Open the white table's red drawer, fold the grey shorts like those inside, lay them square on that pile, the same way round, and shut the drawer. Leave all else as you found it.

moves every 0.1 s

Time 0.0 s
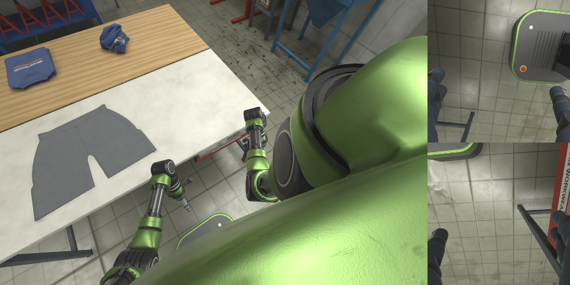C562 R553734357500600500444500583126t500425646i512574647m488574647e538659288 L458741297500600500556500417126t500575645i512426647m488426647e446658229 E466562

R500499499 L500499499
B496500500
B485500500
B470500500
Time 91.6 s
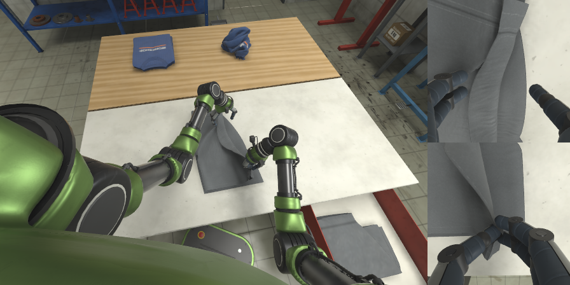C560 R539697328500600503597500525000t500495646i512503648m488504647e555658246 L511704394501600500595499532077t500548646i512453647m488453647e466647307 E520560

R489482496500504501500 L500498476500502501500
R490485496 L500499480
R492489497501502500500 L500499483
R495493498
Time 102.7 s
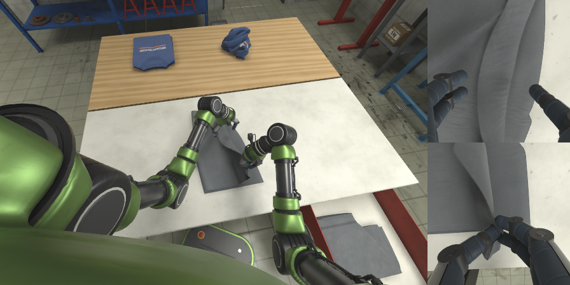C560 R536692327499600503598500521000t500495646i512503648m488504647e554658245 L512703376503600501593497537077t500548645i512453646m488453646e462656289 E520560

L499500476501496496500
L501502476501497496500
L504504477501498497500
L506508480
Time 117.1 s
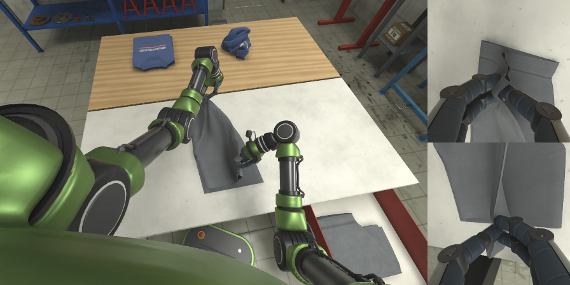C560 R526684325473596497594527522000t500495646i512503648m488504647e555658247 L488684415468594490589534529000t500507646i512495647m488495647e468626331 E520560

R489492498498499506500 L475484495500502500500
R489492498498498506500 L475486495500502500500
R489492498499498506500 L475487495500502500500
R489492498499498505500 L475488496500503499500
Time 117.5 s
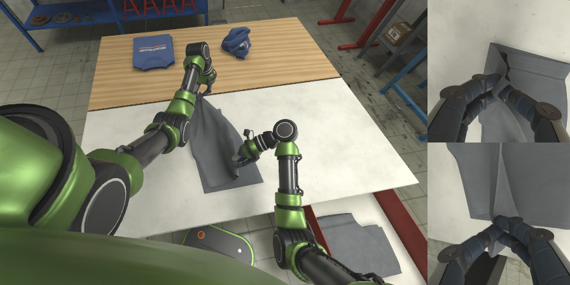C560 R523682325467594495592533523000t500495646i512503648m488504647e555657248 L481680414468594491590534527000t500507646i512495647m488496647e465630330 E520560

R488492498499498504500 L474489496
R488492498498497503500 L473490495500503499500
R487492498498497503500 L473491494500502499500
R487492498499497504500 L472491494500502499500
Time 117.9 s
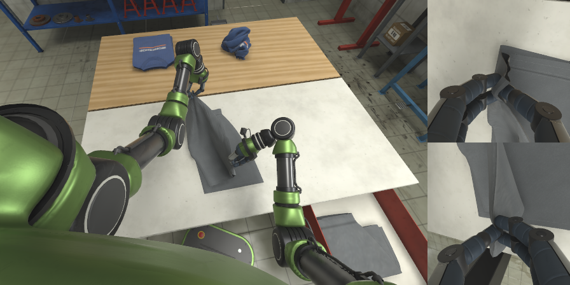C560 R519680325463593493589537525000t500495646i512503648m488504647e554657250 L472677413468595492591532525000t500507646i512495647m488496647e460632328 E520560

R488492498499497504500 L472491494500502498500
R488492498499497504500 L472492494500503498500
R488492498498497503500 L473493494
R489493499499498503500 L475494495500502499500
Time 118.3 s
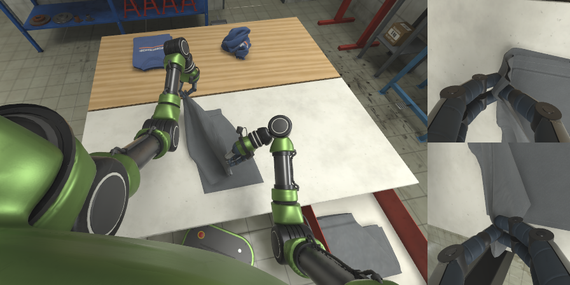C560 R514677324460591490587542527000t500495646i512503648m488504647e554656251 L462675412470595493593530522000t500507646i512495647m488496647e456634327 E520560

R491494499499498502500 L480495495
R493496499 L485497496501501499500
R496497498499499501500 L491498497
L495498498500501500500
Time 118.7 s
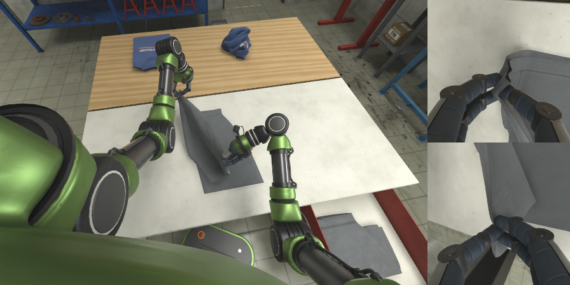C560 R511676324458590488586543528000t500495645i512503648m488504647e553656252 L457674411471596494593529521000t500507646i512495647m488496647e453635326 E520560

R500498498500500501500 L499498498
hold
hold
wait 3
L501499499
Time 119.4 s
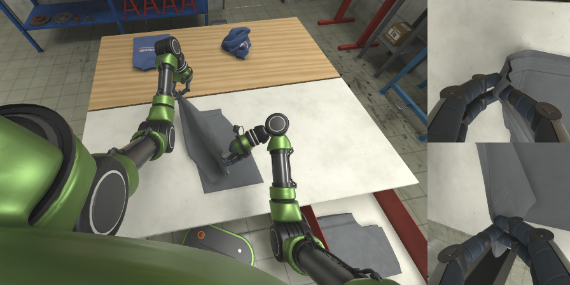C560 R511675324458590488585544528000t500495645i512503648m488504647e553656252 L456674410471596494593529520000t500507646i512495647m488496647e453635326 E520560

L501499500
hold
hold
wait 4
R499497498
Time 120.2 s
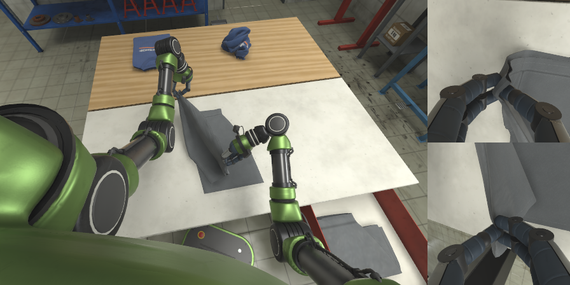C560 R511675324458590488585544528000t500495645i512503648m488504647e553656252 L456674411471596494593529520000t500507646i512495647m488496647e453634326 E520560

R497493497500500501500
R493488495 L501498499501500499500
R490483493499500502500
R486479491498500503500 L500498499501500498500
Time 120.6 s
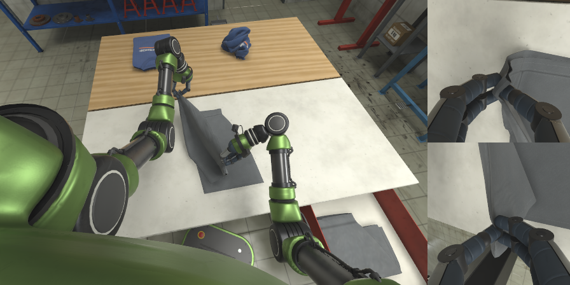C560 R509673323457589487585545528000t500495645i512503648m488504647e553656252 L456674411472596494594529520000t500507646i512495647m488496647e453635326 E520560

R484476490498500504500
R482476490498500504500 L500498499500500498500
R482476490498500504500 L501498499500500498500
R480476490498500504500
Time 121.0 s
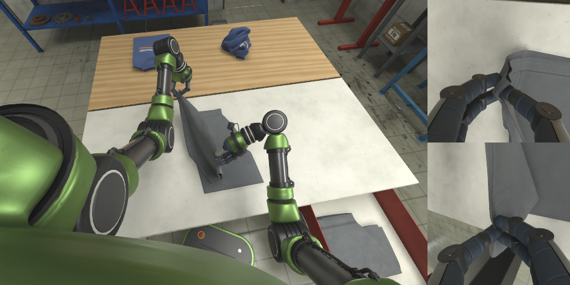C560 R504665321453587485583549527000t500495645i512503648m488504647e552656253 L456673411474596495594527520000t500507646i512495647m488496647e452635326 E520560

R480477490499500504500 L501498499501499498500
R479478490499501504500
R478479489499501504500 L500498499501500498500
R477480490498501504500 L500498499501500498500
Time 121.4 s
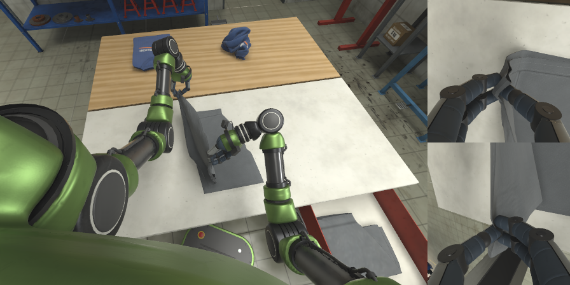C560 R497658318450585485581553526000t500495645i512503648m488504647e550656253 L456673411476597495595525521000t500507646i512495647m488495647e452635326 E520560

R477481490499501504500
R476481490499502504500 L501498500500500498500
R476482489499502504500 L501498500500500498500
R475483489499502504500 L501498499501500498500
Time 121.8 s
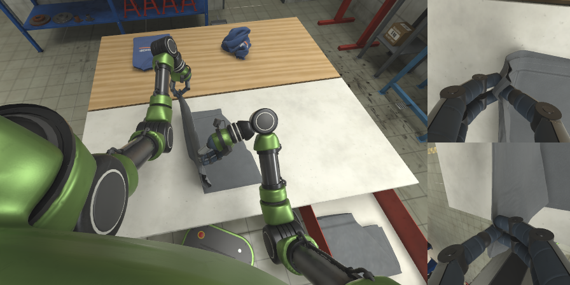C560 R489652315446583484579556524000t500495645i512503648m488504647e548656253 L457673412478597495595523521000t500507646i512495647m488495647e451635326 E520560

R474484489499502503500 L500498499501500498500
R475486490499502503500 L500498499501500498500
R477487491499502503500
R482490493
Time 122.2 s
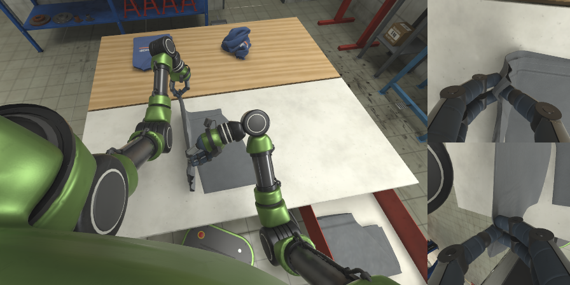C560 R480648312443581484578559521000t500495645i512503648m488504647e546656252 L456673412480598496596520521000t500507646i512495647m488495647e451635326 E520560

R487492494500501502500 L501498499500500499500
R492495496
hold
hold
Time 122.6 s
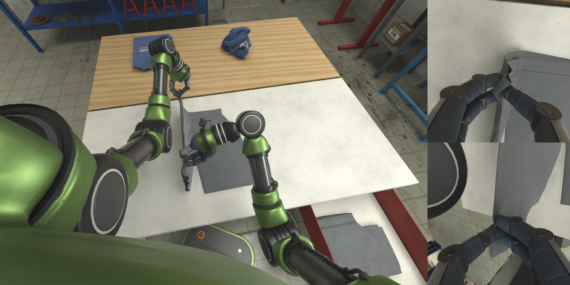C560 R477646311442580485578560520000t500495645i512503648m488504647e545656252 L457673412481598496596520521000t500507646i512495647m488495647e451635326 E520560

hold
hold
hold
hold
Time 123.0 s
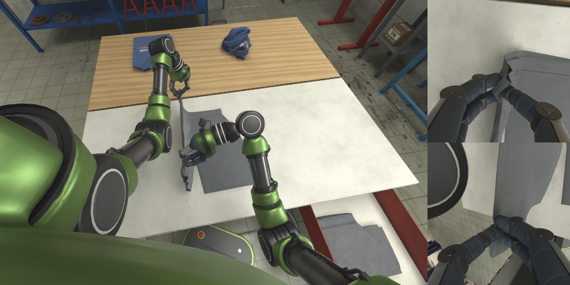C560 R477646311442580485577560520000t500495645i512503648m488504647e545656252 L457673412481598496596519521000t500507646i512495647m488495647e451635326 E520560

hold
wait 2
R501499498
hold
hold
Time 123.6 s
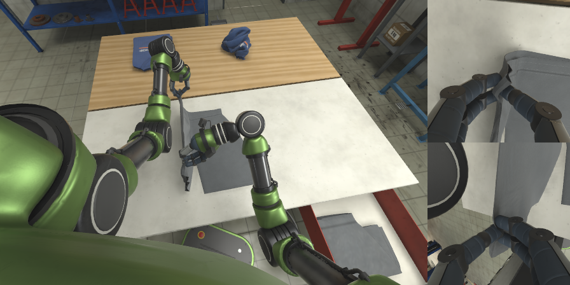C560 R477646311442580485577560520000t500495645i512503648m488504647e545656252 L457673412481598496596519521000t500507646i512495647m488495647e451635326 E520560

hold
hold
hold
hold
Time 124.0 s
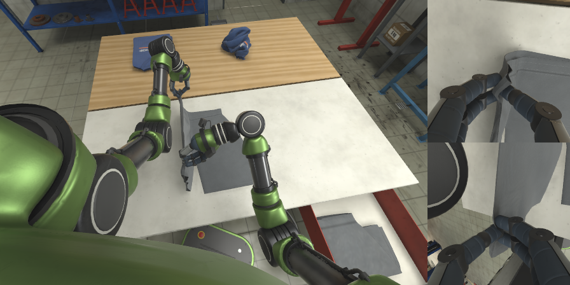C560 R477646311442580485577560520000t500495645i512503648m488504647e545656252 L457673412481598496596519521000t500507646i512495647m488495647e451635326 E520560

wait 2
R501503497 L501501498
R501507497 L501503498500499501500
R501513496 L501506497
R502518495500500499500 L502509497500499502500
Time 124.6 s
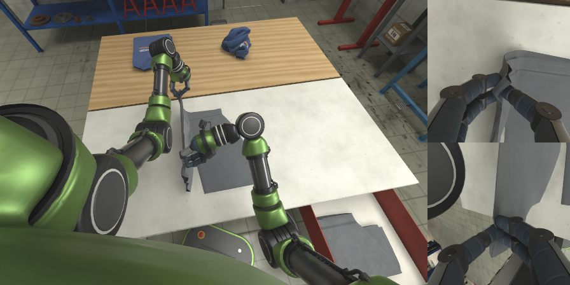C560 R477648311442580485577560520000t500495645i512503648m488504647e545656251 L457674411480598496595520522000t500507646i512495647m488495647e451635325 E520560

R504524495501500498500 L503511496500498502500
R506527495 L505512496500498502500
R511527497501501497500 L508512497500497502500
R516525498501501497500 L512512498499497502500
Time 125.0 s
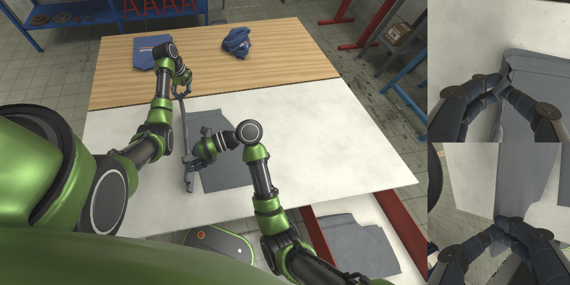C560 R478656310444581485579558520000t500495645i512503648m488504647e547658247 L458678411479598495595522524000t500507646i512495647m488495647e452636324 E520560

R522521501501501496500 L515512500500497502500
R526519502 L517512501500498502500
R528517504501500497500 L518512502500498501500
R528517504 L518512502500498501500
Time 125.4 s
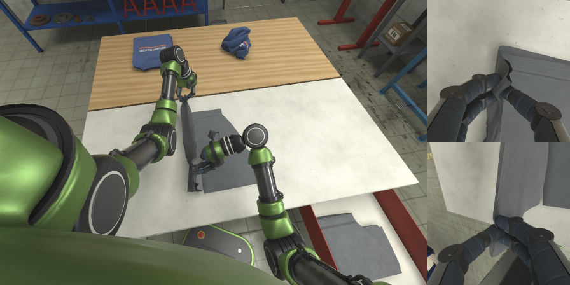C560 R486663311446583487581555520000t500495645i512503648m488504647e549658244 L463682411477597494593524526000t500507646i512495647m488495647e454636324 E520560

R527517504501500498500 L518512502
R527518504 L518512502
R526519504 L517512502500499500500
R526519504500501499500 L518513502
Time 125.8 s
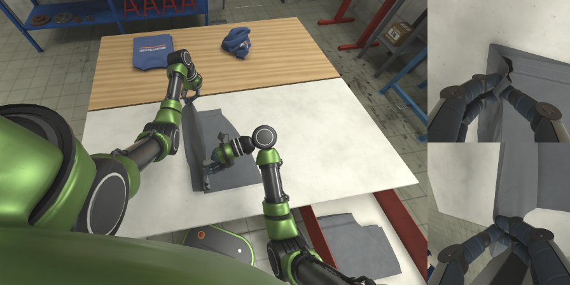C560 R494669313448584487582554520000t500495645i512503648m488504647e551659242 L468687412476597493593525528000t500507646i512495647m488495647e457635325 E520560

R526519504500501498500 L518513502500499500500
R526520504 L518513502
R525520504 L517513502500499501500
R525520503501500499500 L518513502
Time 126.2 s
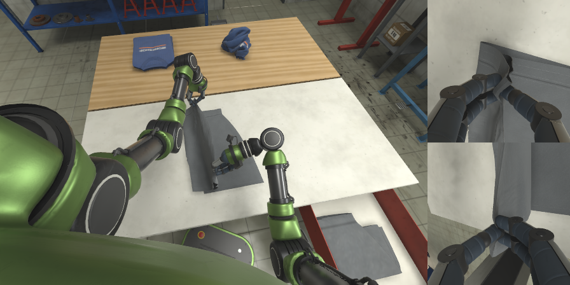C560 R502676315449585488583553520000t500495645i512503648m488504647e553659241 L474691413476597493592525529000t500507646i512495647m488495647e459634326 E520560

R524520503 L518513503
R525521503501500499500 L518512503501499500500
R524521503500500498500 L518512502
R524521504 L518511503501499500500
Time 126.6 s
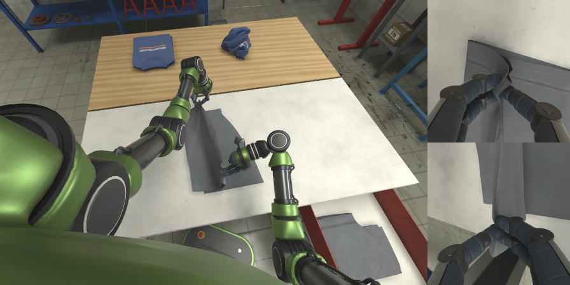C560 R510682316449585488583552520000t500495645i512503648m488504647e554659241 L479696415475597492592526529000t500507646i512495647m488495647e462632328 E520560

R524521504 L518511503
R524522504 L518512503
R524522504501500499500 L518512502501499500500
R523522503 L518511503
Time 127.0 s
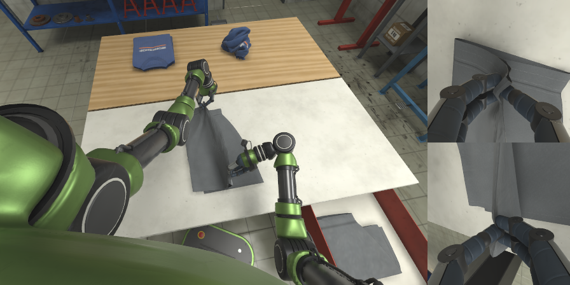C560 R518690318450586488584551520000t500495645i512503648m488504647e555659242 L485700416475597493592526530000t500507646i512495647m488495647e465628331 E520560

R523522503501500498500 L518511502
R523521504 L518511502501499500500
R523521504501501498500 L517511502502499500500
R523521504501501498500 L516511502503499500500
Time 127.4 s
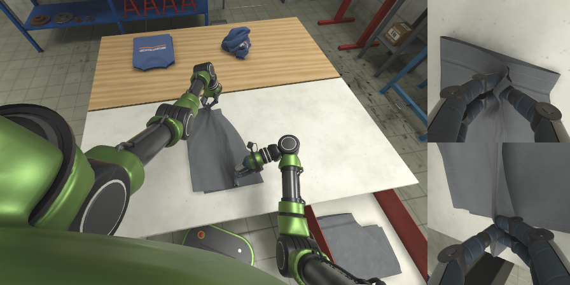C560 R524696319451587489584550520000t500495645i512503648m488504647e556659243 L490704417475597493591526531000t500507646i512495647m488495647e468623334 E520560

R524522504501502498500 L516511502505499499500
R523522504501502497500 L516511501506498499500
R524522504 L516511501507498499500
R524521504501502497500 L515511501507498499500
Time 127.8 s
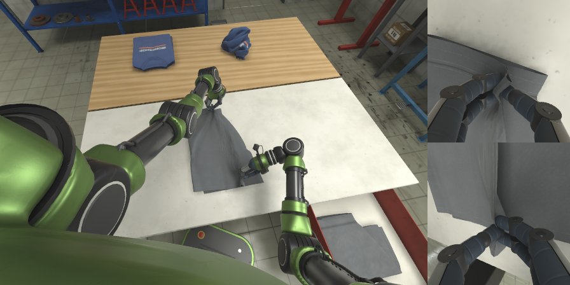C560 R532703321453588490586548519000t500495645i512503648m488504647e558658244 L495708418476597497591524534000t500506646i512495647m488495647e471622334 E520560

R525520504501502497500 L515510501507498498500
R525518504501502497500 L515509501507498498500
R524516504501502497500 L514508501506498498500
R522514503501502497500 L512507501506499498500
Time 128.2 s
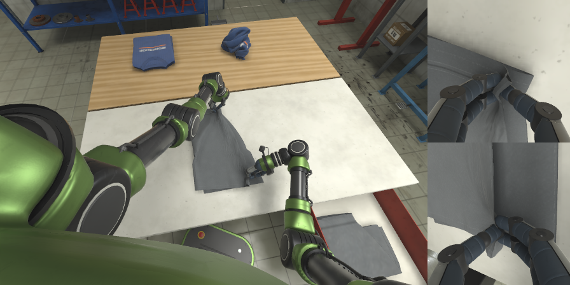C560 R540710323456589492588545517000t500495645i512503648m488504647e560658246 L501712419478597505591519538000t500506646i512495647m488495647e473623332 E520560

R518510503501502497500 L509505500505499498500
R513507502 L507503499
R508504501
hold
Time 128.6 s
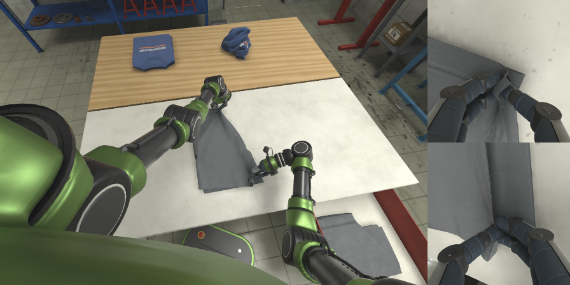C560 R545714324457590494589543516000t500495645i512503648m488504647e561657248 L503714420479597509590516539000t500506646i512495647m488495647e474624332 E520560

R502500499500500499500
hold
R500499499
hold
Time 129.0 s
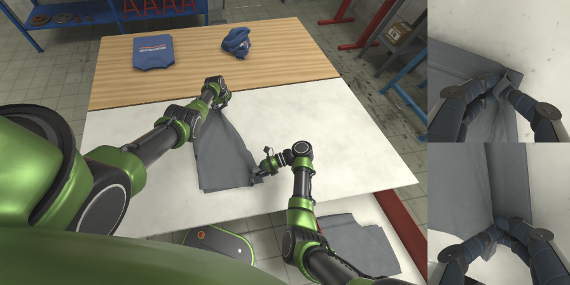C560 R546714324458591493589542516000t500495645i512503648m488504647e561657248 L504714420479597509591516539000t500506646i512495647m488495647e474624332 E520560

hold
hold
L499498498
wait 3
R501499500
R502499501
R503499502 L500498497501500500500
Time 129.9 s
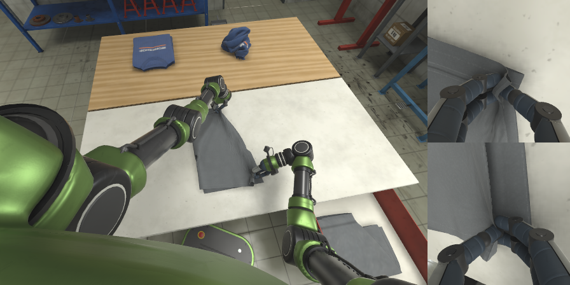C560 R546714324458591493589542516000t500495645i512503648m488504647e561657248 L504714420479597509591516539000t500506646i512495647m488495647e474624332 E520560

R505500503501501500500
R506500503 L501498497
R507500504501501499500 L501498498
R507499505 L501499497501500500500
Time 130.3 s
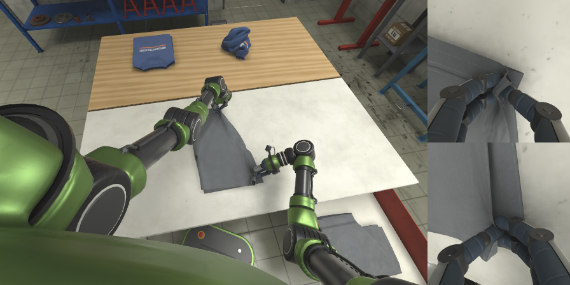C560 R548714326458591494589542516000t500495645i512503648m488504647e562657249 L504713420479597509591516540000t500506646i512495647m488495647e474626331 E520560

R507499505500501499500
R506499504 L501498498
R504499502
R503499501 L500498498
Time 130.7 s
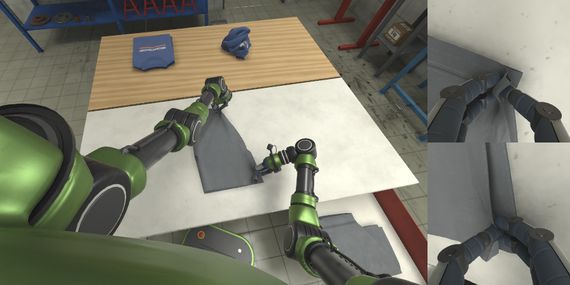C560 R550714327459591495590541515000t500495645i512503648m488504647e563656251 L504713420479597510591515540000t500506646i512495647m488495647e474626330 E520560

hold
hold
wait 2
R500499499501500499500t500529481i500475485m500478487 L500498498t500471481i500522487m500523486
R499499499500500498500t500512491i500491493m500492494 Lt500487491i500508494m500508493
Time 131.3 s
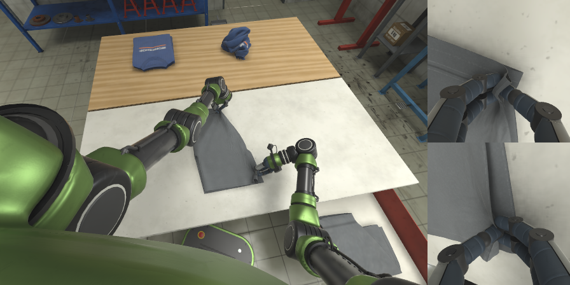C560 R550714327459591495590541515000t500495645i512503648m488504647e563656251 L504713420479597510591515540000t500506646i512495647m488495647e474627330 E520560

R499498499t500490499i500512499m500511499 L500497498t500509498i500489499m500489498
R499498499500500498500t500480500i500515499m500517500 L500496498t500519500i500482500m500481499
R500497499500500498500t500477502i500521500m500521501 Lt500521502i500480501m500480501
R501497499501500498500t500485501m500514501 L500496499t500514502i500487501m500487501
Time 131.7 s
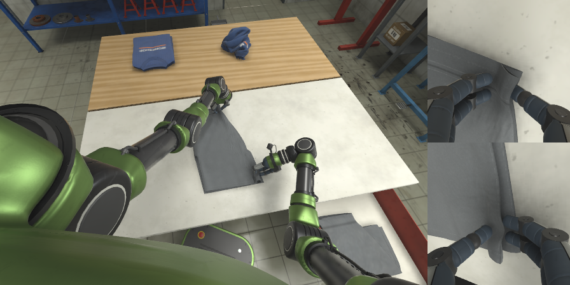C560 R550713327461592495591539515021t500479645i512516646m488518646e562656251 L504713420479597510591515540024t500521645i512480646m488480646e474627329 E520560

R501496499501500497500t500495500i500508500m500506500 L501496499t500505501i500495501m500495501
R501496499501500497500 L501495499t500500501
R501497499501500496500t500501500 L502495498t500499500i500501500m500501500
R502497500501500495500 L503495498m500501500
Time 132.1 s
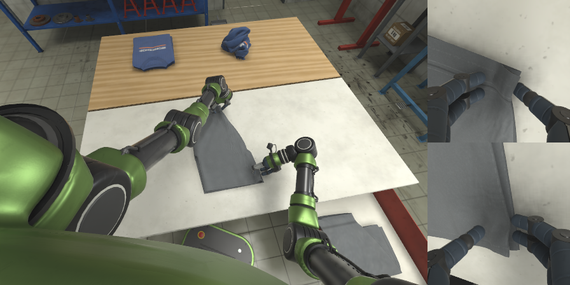C560 R551712327464593496592536515033t500474645i512524646m488524646e562657250 L505712420479597510591515540033t500526646i512475647m488475647e474627329 E520560

R505498501501499493500 L505495498
R508498501501499491500 L507495498
R512498502501499490500 L509494498
R514497502502500490500 L511493498
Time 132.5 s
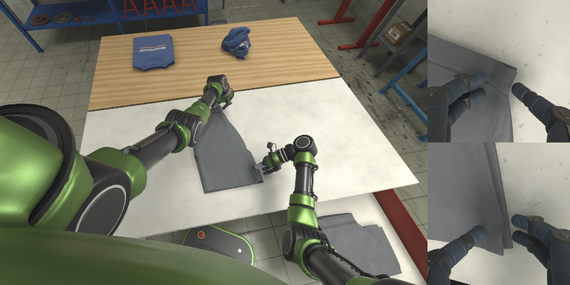C560 R553712328473596496595528516033t500474645i512524646m488524646e561657249 L507711420479597510590515540032t500525646i512476647m488476647e475627329 E520560

R516496503502500489500 L513490498
R516494503503501489500 L514488497
R515488502503502490500 L513483496
R514481501504504491500 L512480495
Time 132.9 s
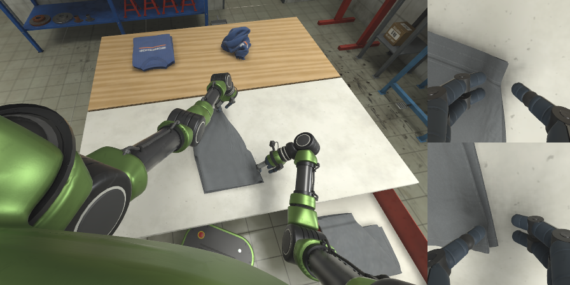C560 R558710329484599499597516516033t500474645i512524646m488524646e561657249 L511708419479597510591515540032t500525646i512476647m488476647e477626329 E520560

R511473500505506492500 L510475494
R509469500506507493500 L508474494
R506470500506506495500 L505476494
R504475500505505497500 L503482495
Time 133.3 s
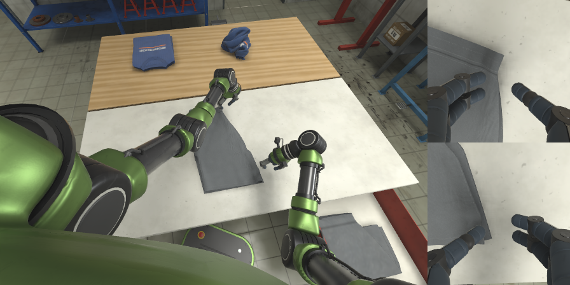C560 R562702330492600506599507510033t500474645i512524646m488524646e560658246 L514700418479597510591515540032t500525646i512476647m488476647e477629326 E520560

R502484499503503499500 L501488497
hold
hold
hold
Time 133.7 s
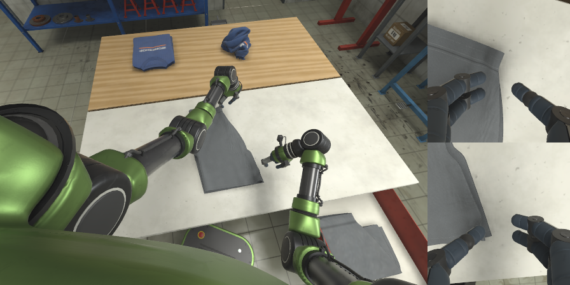C560 R562698330493599509599506508033t500474645i512524646m488524646e560658244 L515697418479597510591515540032t500525646i512476647m488476647e477630325 E520560

hold
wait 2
L500500499
R499500500
hold
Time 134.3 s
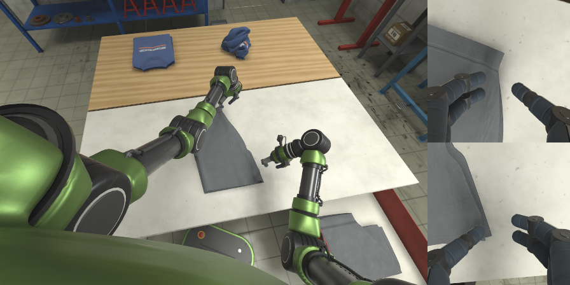C560 R562698330493599509599506508033t500474645i512524646m488524646e560658244 L515698418479597510590515540032t500525646i512476647m488476647e477630325 E520560

hold
hold
R500499499 L499498499
R500495499e501496501 L499495499e500494502
R500489499e501490501 L499489499e500488502
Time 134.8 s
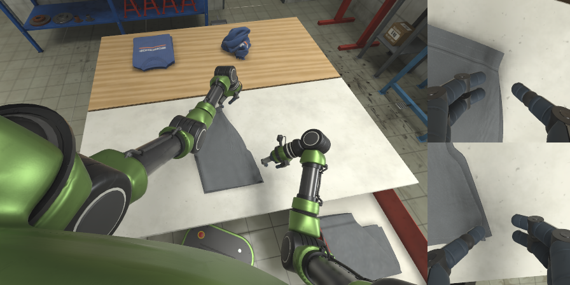C560 R562698330493599509599506508033t500474645i512524646m488524646e560658244 L515697418479597510591515540032t500525646i512476647m488476647e477630325 E520560

R500481499e501482501 L500481499e501480502
R500474499e501476502 L500473499e501475501
R500468499e501473502 L500468498e500472501
R500467499e501472502 L499467498e500471501
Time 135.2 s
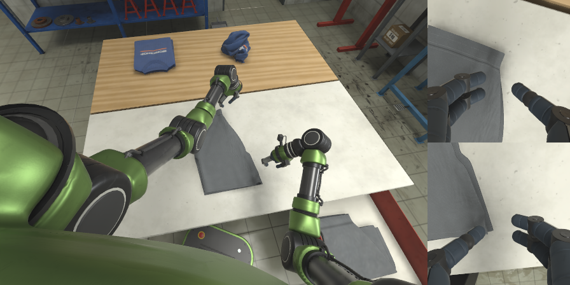C560 R562696330493599509599506508033t500474645i512524646m488524646e560659245 L515696418479597510591515540032t500525646i512476647m488476647e477631325 E520560

R500469499e501472502 L499469498e500471501
R499471499e501472502 L499470499e501471502
R499473499e500473501 L500472499e501470502
R499473499e500472501 L500473499e501470502
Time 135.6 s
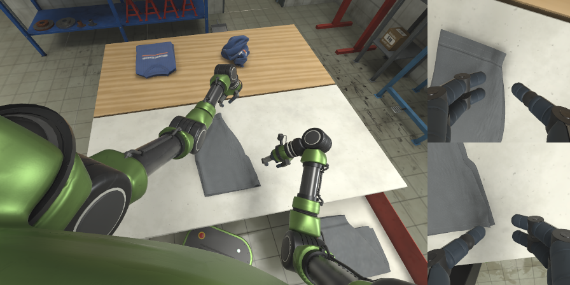C560 R562696330493599509599506508033t500474645i512524646m488524646e560659245 L515696418479597510591515540032t500525646i512476647m488476647e477631325 E520560

R500473499e500472501 L500473499e501470502
R500473499e501472501 L500473499e501470502
R500473499e501472501 L499472499e501471502
R500473499e501472501 L499472498e501471502
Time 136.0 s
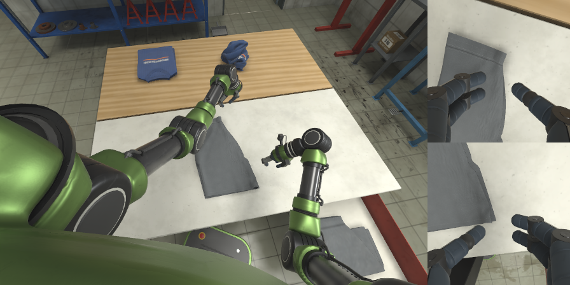C560 R562696330493599509599506508033t500474645i512524646m488524646e560659245 L515696418479597510591515540032t500525646i512476647m488476647e477631325 E520560

R500473499e500472501 L499472498e501470502
R500474499e500472501 L500473498e501470502
R499478499e500472500 L500477499e501469503
R499484499e500479501 L500484499e501476503
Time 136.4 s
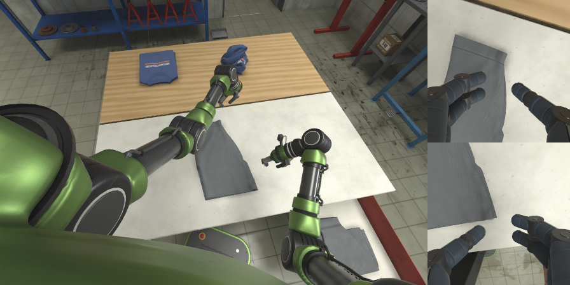C560 R562697330493599509599506508033t500474645i512524646m488524646e560659245 L515697418479597510591515540032t500525646i512476647m488476647e477631325 E520560

Le501484503
hold
hold
R500499499
hold
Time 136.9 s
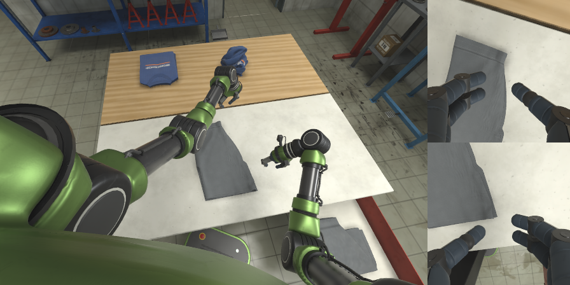C560 R562698330493599509599506508033t500474645i512524646m488524646e560658244 L515698418479597510591515540032t500525646i512476647m488476647e477630325 E520560

hold
B501499503
B504494513
B508488527
B513481542
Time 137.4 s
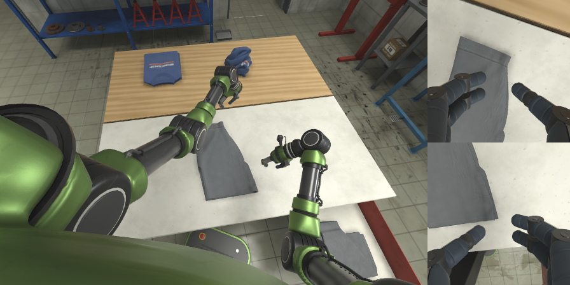C560 R563698330493599509600506508033t500474645i512524646m488524646e561658245 L515697418479597510591515540032t500525646i512476647m488476647e478630326 E520560

B517476554
B520472563
B522470569
B523469573
